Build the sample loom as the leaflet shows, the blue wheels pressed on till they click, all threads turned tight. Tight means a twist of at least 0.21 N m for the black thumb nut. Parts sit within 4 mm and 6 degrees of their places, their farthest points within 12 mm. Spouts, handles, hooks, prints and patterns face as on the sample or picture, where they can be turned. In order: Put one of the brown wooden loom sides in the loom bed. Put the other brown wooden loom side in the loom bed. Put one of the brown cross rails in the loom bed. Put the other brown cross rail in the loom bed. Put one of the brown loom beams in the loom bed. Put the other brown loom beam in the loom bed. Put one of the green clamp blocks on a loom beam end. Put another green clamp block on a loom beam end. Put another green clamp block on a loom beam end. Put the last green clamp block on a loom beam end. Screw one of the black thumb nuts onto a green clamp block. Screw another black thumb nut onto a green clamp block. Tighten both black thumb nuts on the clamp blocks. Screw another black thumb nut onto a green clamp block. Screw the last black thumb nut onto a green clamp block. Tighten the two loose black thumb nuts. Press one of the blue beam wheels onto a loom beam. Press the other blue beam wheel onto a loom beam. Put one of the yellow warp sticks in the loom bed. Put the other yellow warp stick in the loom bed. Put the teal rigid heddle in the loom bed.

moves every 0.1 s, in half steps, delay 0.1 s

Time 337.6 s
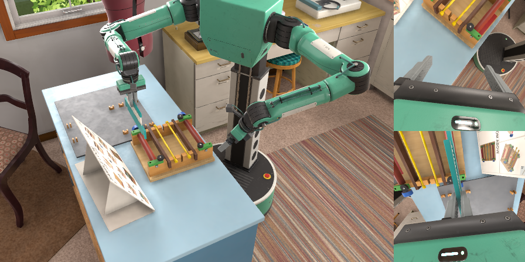C541 R429756592499600501410499457007e397716680 L527761541457585530556500583110e637692552

R605528478e530518441
R605530478e535522439
R603532479500500500500e542530437
R591536480e541530444
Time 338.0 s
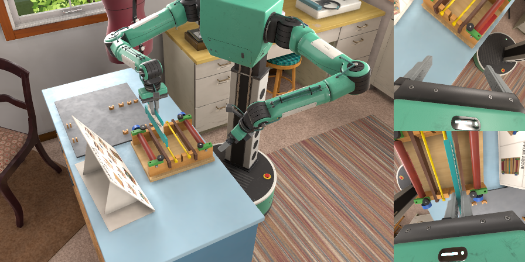C541 R452763587499600500409500458007e404721667 L527761541457585530556500583110e637692552

R574538484
R545534491
R520524498
R505512504
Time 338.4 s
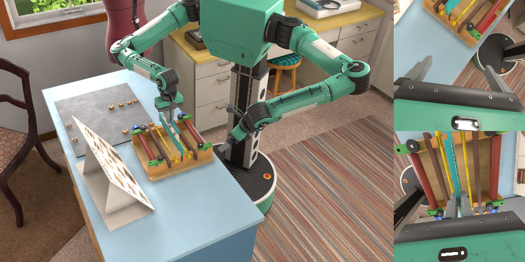C541 R465771583499600500409499458007e411726658 L527761541457585530556500583110e637692552

hold
R498498504
hold
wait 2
R498498504
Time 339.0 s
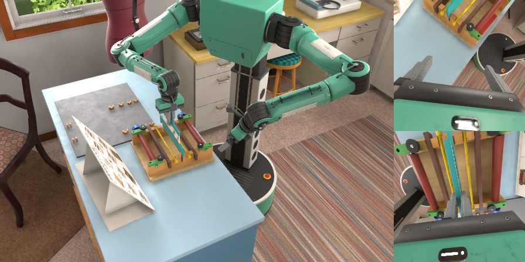C541 R466772583499600500409500458007e412728658 L527761541457585530556500583110e637692552

R497498503
hold
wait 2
R498504504
R498510506
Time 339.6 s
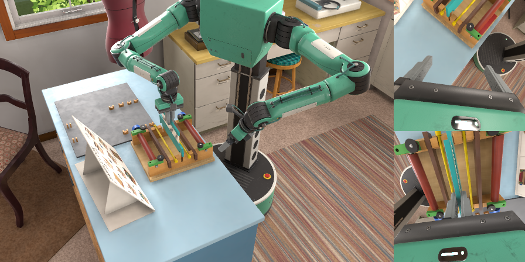C541 R465772583499600500409500458007e412728658 L527761541457585530556500583110e637692552

R498512506
R500512504
R501516503
R501522503
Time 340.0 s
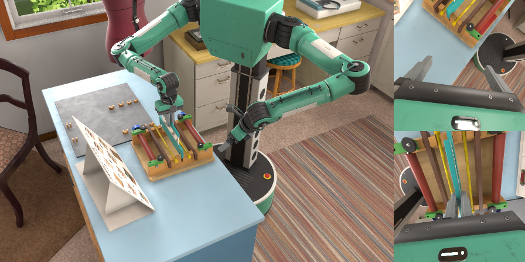C541 R465775584499600500409500458007e412729659 L527761541457585530556500583110e637692552

R499524502
R498522504
R498518504
R500514504
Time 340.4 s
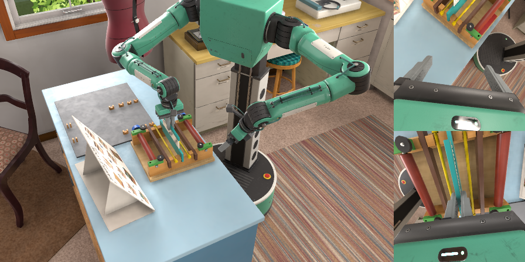C541 R465781583499600500409500458007e412731659 L527761541457585530556500583110e637692552

R501514503
R501514503
R499514502
R499512502
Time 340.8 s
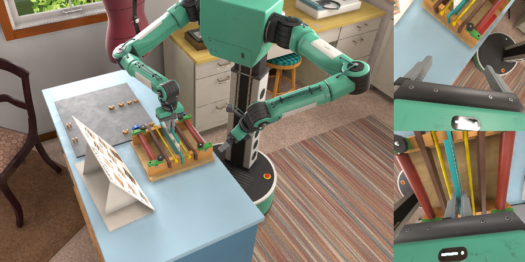C541 R465784584499600500409500458007e413733660 L527761541457585530556500583110e637692552

R498502504
R498500504
R498498504
hold
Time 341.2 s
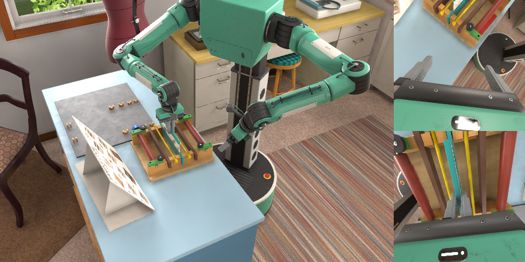C541 R465785584499600500409499458007e413734660 L527761541457585530556500583110e637692552

hold
hold
R499498502497502501515
hold
R501500503500500500500
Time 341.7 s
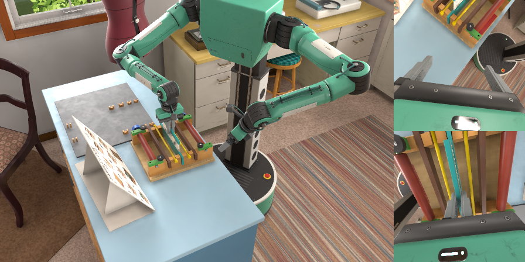C541 R465785584499600500409499458007e413734660 L527761541457585530556500583110e637692552

hold
R501490503
R498474504
R488456508
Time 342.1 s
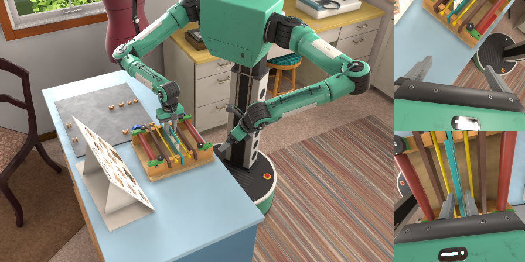C541 R465785583499600500409499458022e413733660 L527761541457585530556500583110e637692552

R472444520
R448456534
R426486546
R413516556e458490578
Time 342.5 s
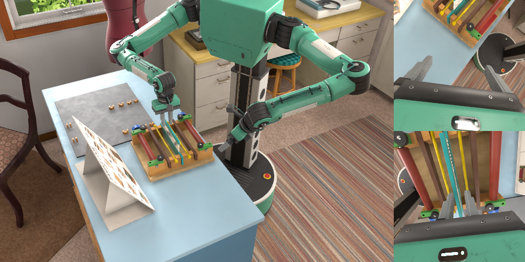C541 R459775587499600500409499458022e408729664 L527761541457585530556500583110e637692552

R410528557
R413532556500500500478
R415536555
R416540553
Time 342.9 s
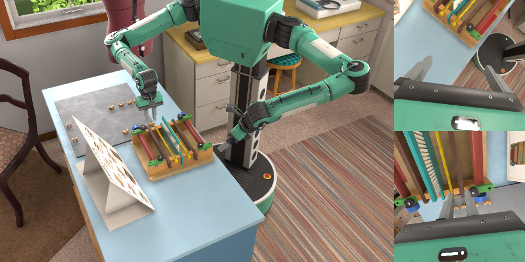C541 R440780599499600500409499458021e400728682 L527761541457585530556500583110e637692552

R417546551
R432554543
R457562529
R478558515
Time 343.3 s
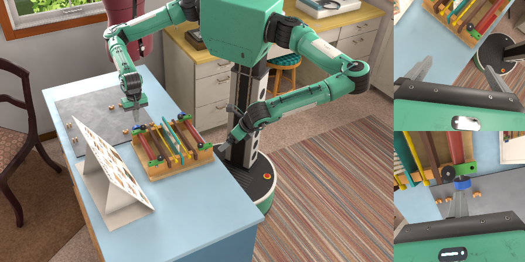C541 R423791609499600500409499458000e397728698 L527761541457585529556500583110e637692552

R493542506e503508497
R500522500e501502492
R504506495e503504488
R507500494
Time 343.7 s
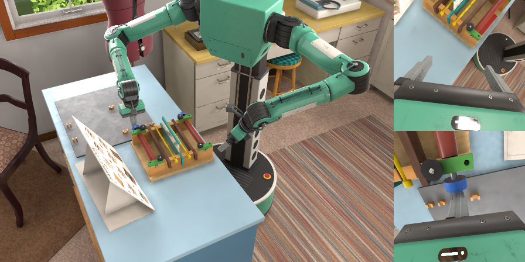C541 R420800611499600500409499458000e397730699 L527761541457585530556500583110e636692552

R508498492
R506498492
R503498493
R502498494
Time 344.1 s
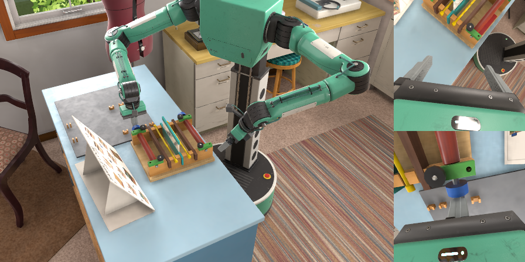C541 R421800609499600500409499458000e398731697 L527761541457585530556500583110e636692552

R503498499
hold
hold
hold
R505498513500498500500
